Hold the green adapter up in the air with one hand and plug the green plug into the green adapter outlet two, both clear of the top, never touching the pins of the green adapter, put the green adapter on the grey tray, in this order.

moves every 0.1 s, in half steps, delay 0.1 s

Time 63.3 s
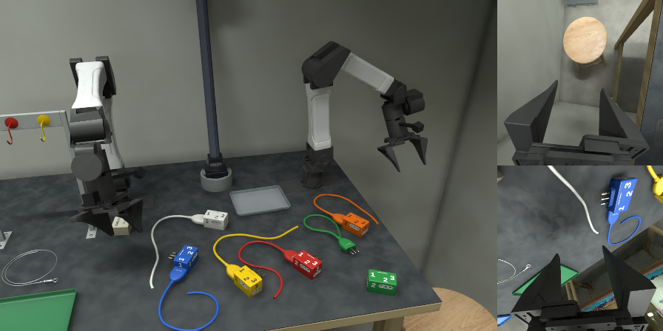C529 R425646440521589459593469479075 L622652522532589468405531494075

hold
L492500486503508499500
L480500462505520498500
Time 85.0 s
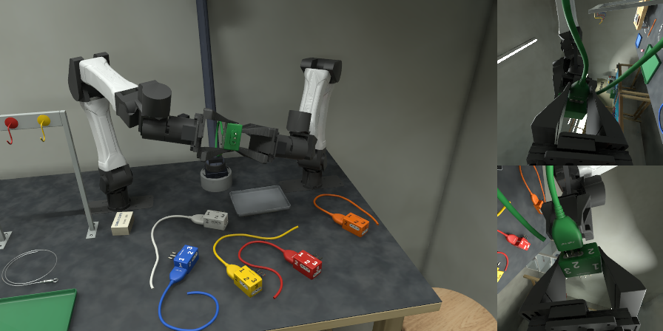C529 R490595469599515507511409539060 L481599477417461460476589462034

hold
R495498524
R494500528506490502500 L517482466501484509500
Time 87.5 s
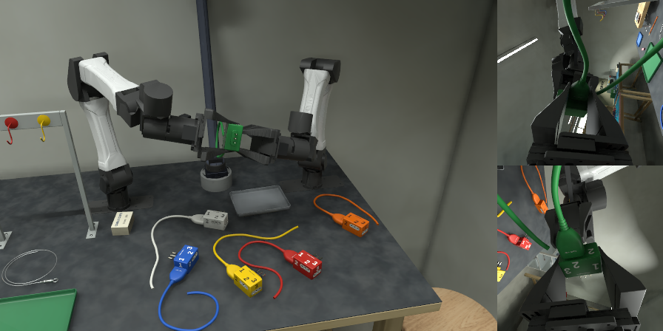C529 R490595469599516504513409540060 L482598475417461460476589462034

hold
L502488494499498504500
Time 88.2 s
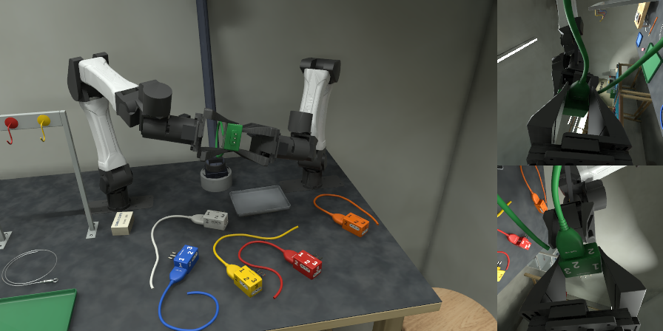C529 R490595469599516505513409540060 L482598474417460460475589462050

hold
L503490497
L519498505
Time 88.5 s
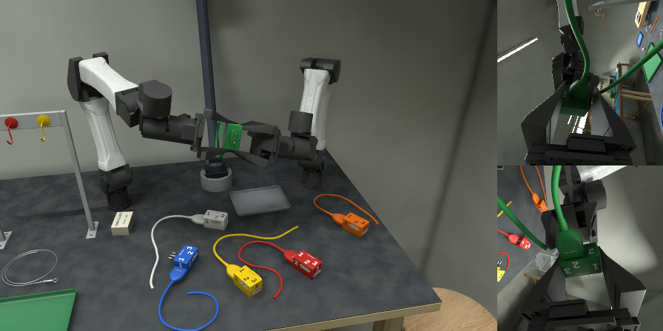C529 R490595469599516505513409540060 L482598474417460460475589462050

L538508508499496502500
L561508487504490500500
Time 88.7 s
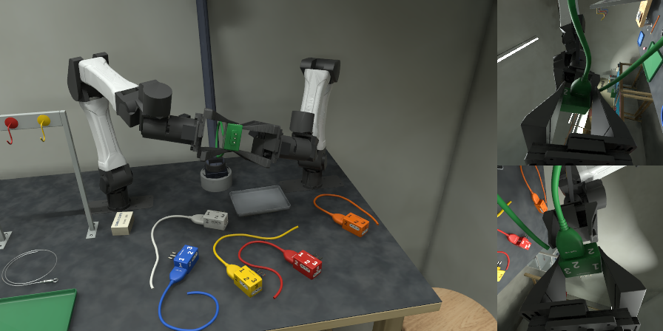C529 R490595469599516505513409540060 L486598475418460459475589462050

R500496506 L574498458507484498500
R504514517497496501500 L581472435502476501500
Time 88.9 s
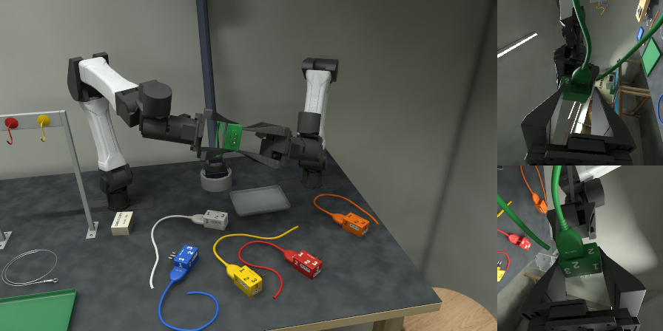C529 R490596469599516505513409540060 L493599471420462453478590463050

R511534528495496509500 L581448428496474500500
R521558547490492522500 L579428430489472500500
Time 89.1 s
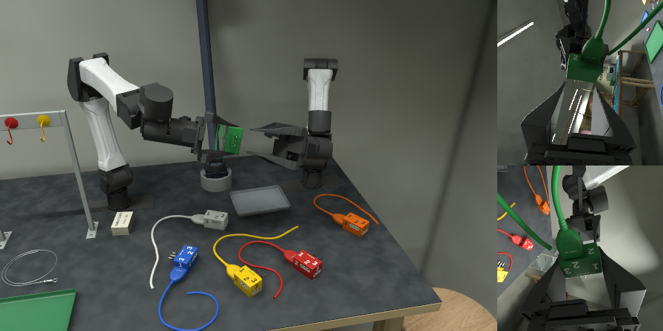C529 R491600471598519506515410540060 L501595464425461447481590461050

R526578561484488535500 L580420430487470501500
R527588570478480545500 L579418440485470501500
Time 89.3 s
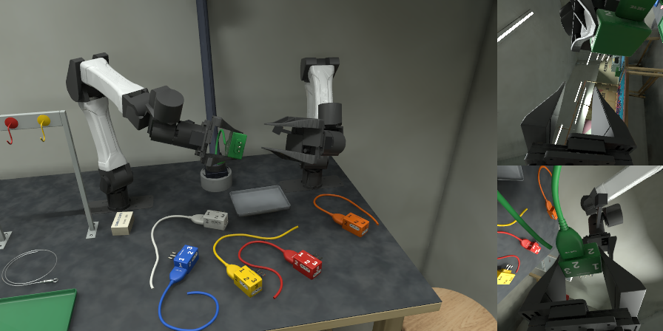C529 R493608477595531508524414545060 L509588457430459441486588455050

R526588572472474551500 L585414447485470501500
R523582569467468554500 L584416460485470499500
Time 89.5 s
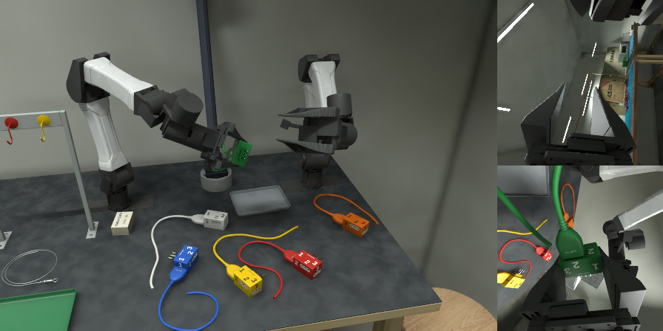C529 R496618484587548512535424554060 L517580452436456437491586449050

R518578565464462555500 L578422470485474499500
R518574558463458552500 L565434482488478498500
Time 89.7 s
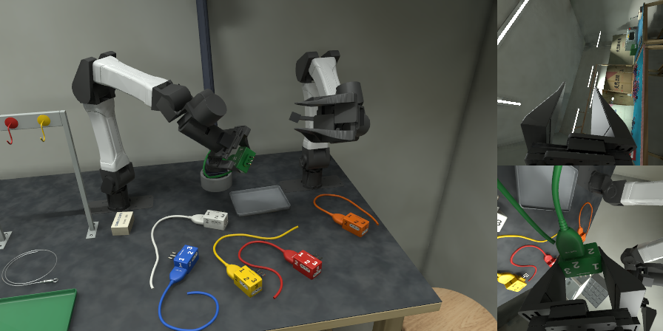C529 R497626491574566515541438567060 L524572449442453433497583445050

R519576557461452551500 L553444490490482498500
R520574553462448550500 L531464497
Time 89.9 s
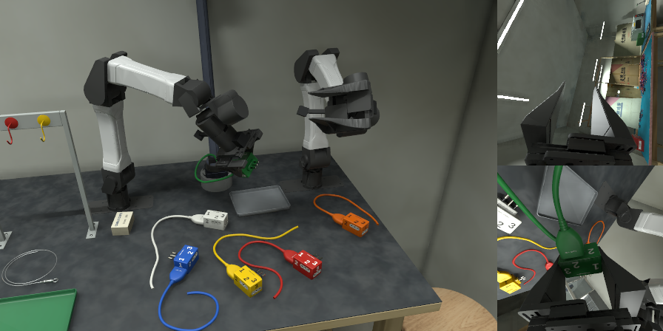C529 R499634496558580516539456581060 L530567448446451432501581442050

R519572550462446548500
R518574548461444545500
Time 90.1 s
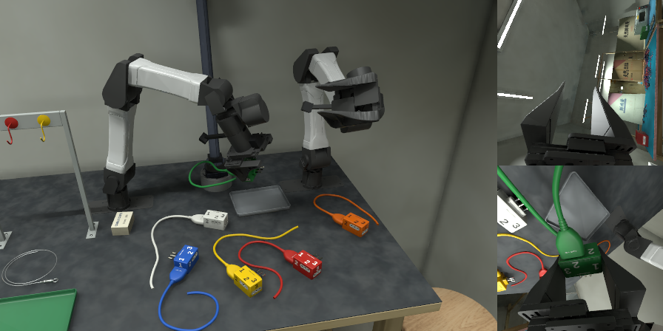C529 R501642501541590514529472592060 L531565448447451431502581441050

R515580544464446544500 L502494501498498499500
R513582539471454536500
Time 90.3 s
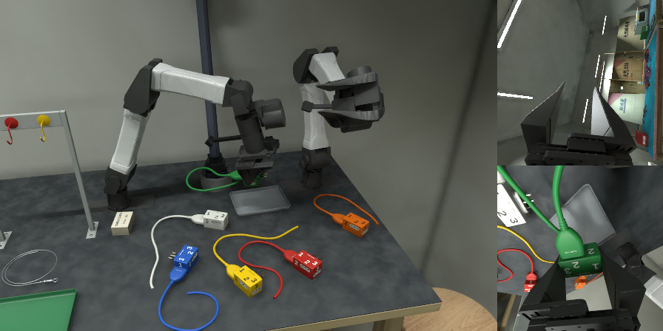C529 R502650505525597508514488598060 L531565447447451431502581441050

R510582530480468524500
R505572519489482513500
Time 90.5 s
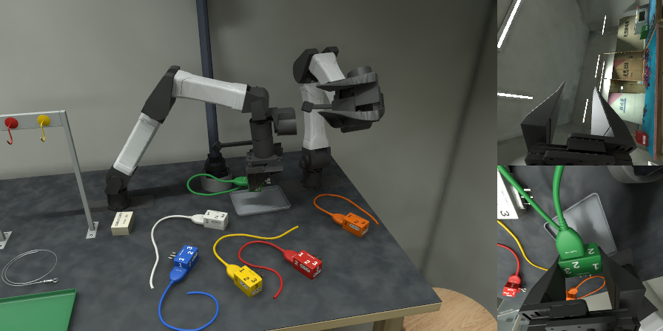C529 R504658508515599504503496600060 L531566447447451431502581441050

R502560511
R500546504
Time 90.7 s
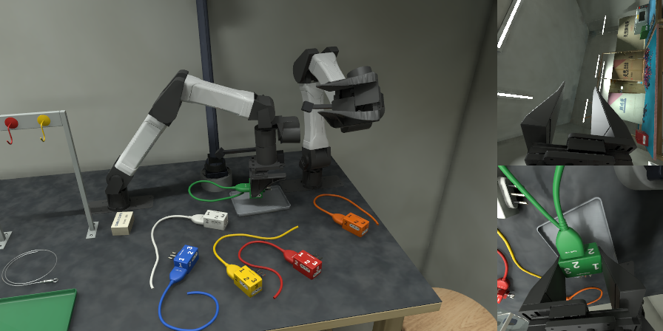C529 R504664510513599502500498600060 L531566447447451431502581441050

R498534499
R500524500
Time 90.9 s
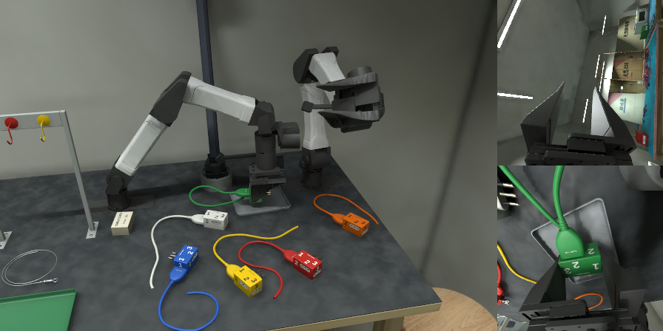C529 R504667510513599502500498600060 L531566447447451431502581441050

R501520498
R501518498
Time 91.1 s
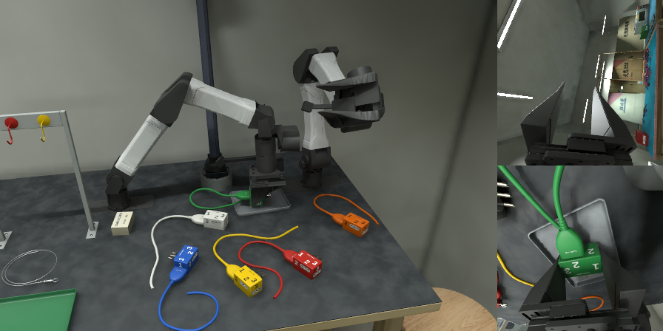C529 R504669510513599503500497600060 L531566447447451431502581441050

R501518496
hold
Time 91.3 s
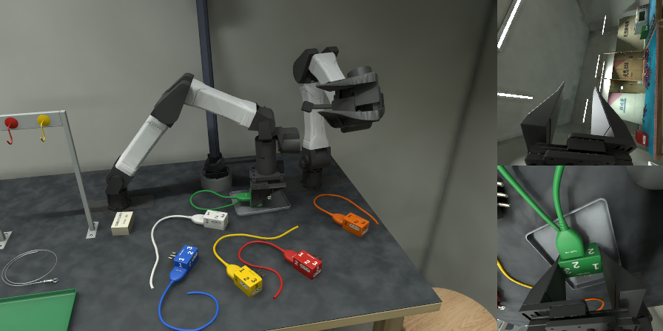C529 R504670510513599503500497600060 L531566447447451431502581441050

hold
R500508500500500500515
R499504497
hold
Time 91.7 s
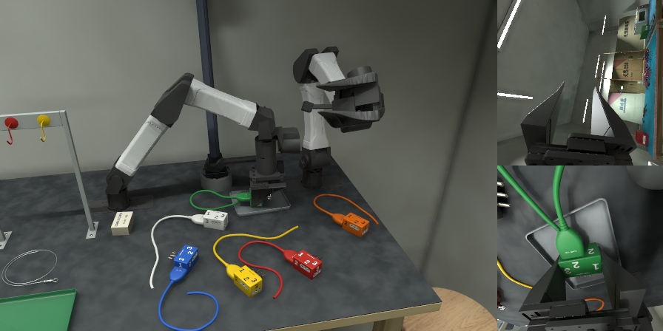C529 R504670510513599503500497600074 L531566447447451431502581441050

R500500500
R498480499
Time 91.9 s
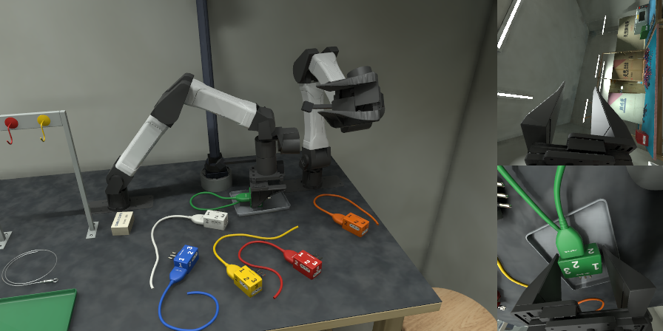C529 R504670510513599503500497600075 L531566447447451431502581441050

R497454497
R499426502
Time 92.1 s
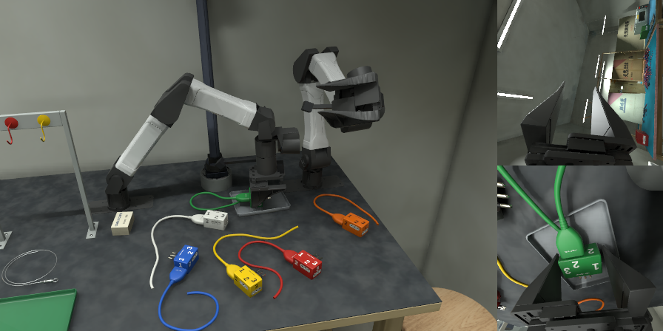C529 R503668510512599503500497600075 L531565447447451431502581441050

R503408499
R499410497
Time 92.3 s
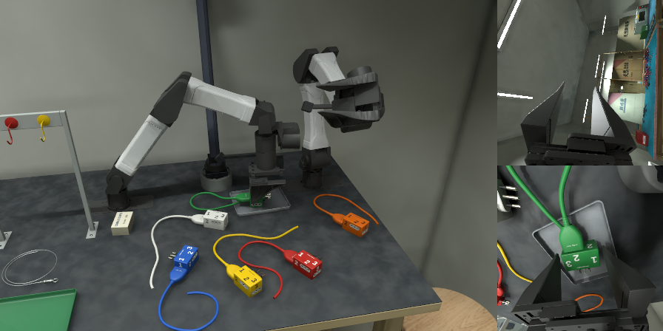C529 R503661510512599503500497600075 L531565447447451431502581441050

R494426500
R494456500
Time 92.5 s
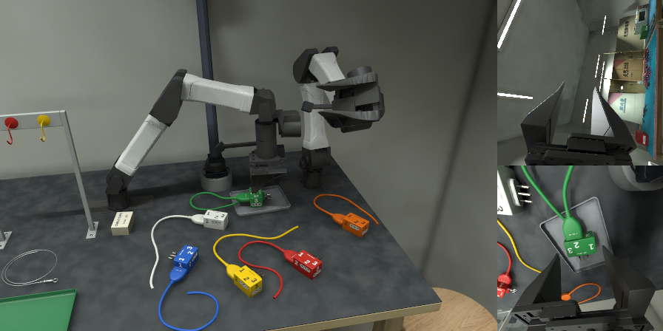C529 R503653510513599503500497600075 L531565447447451431502581441050

R497480501
hold
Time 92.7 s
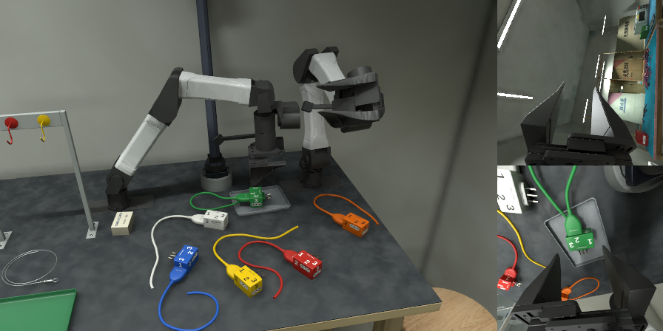C529 R503650510513599503500497600075 L531565447447451431502581441050

hold
hold
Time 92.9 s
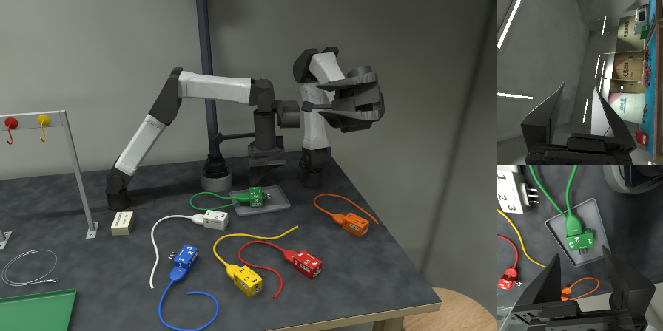C529 R503650510513599503500497600075 L531565447447451431502581441050

hold
hold
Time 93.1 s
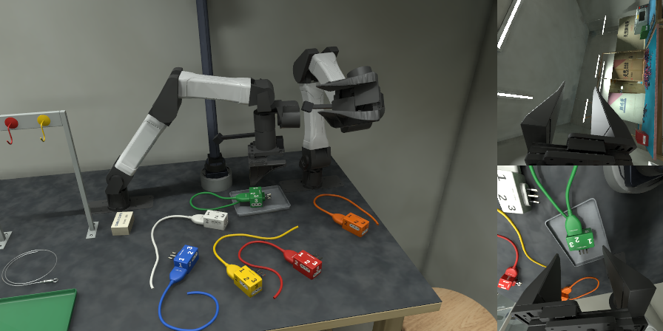C529 R503650510513599503500497600075 L531565447447451431502581441050

hold
hold
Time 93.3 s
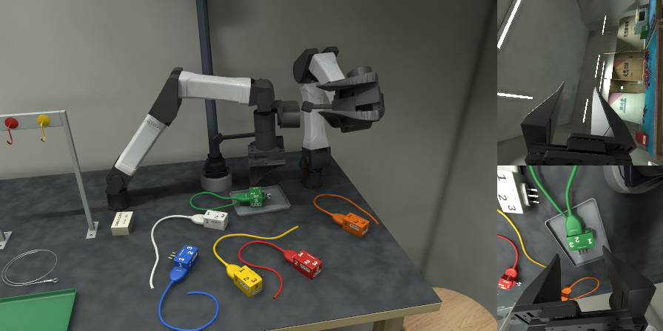C529 R503650510513599503500497600075 L531565447447451431502581441050

hold
hold
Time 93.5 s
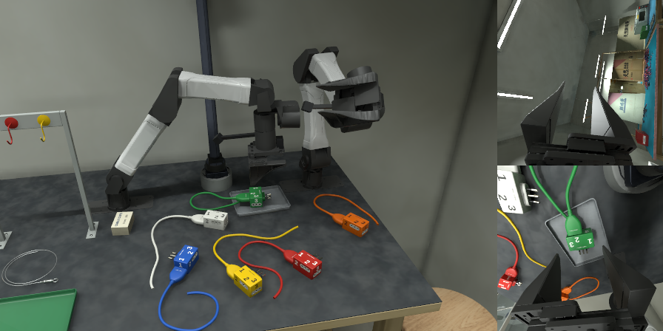C529 R503650510513599503500497600075 L531565447447451431502581441050

done
